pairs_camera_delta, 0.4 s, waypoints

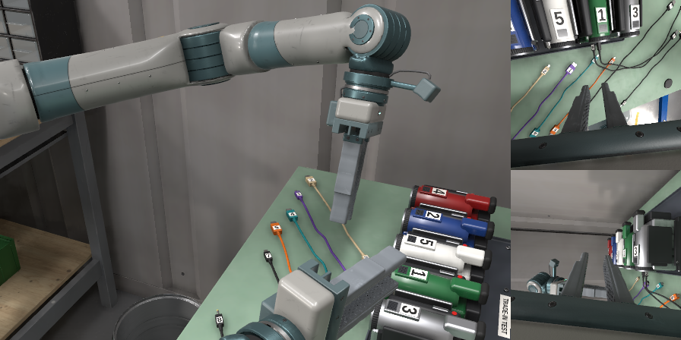R 147 114 616, 71 -29 64, -10 86 51, 28. L 127 62 810, -16 97 18, -37 11 -92, 22. Camera 610, -1 -86 -51

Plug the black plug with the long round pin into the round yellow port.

done
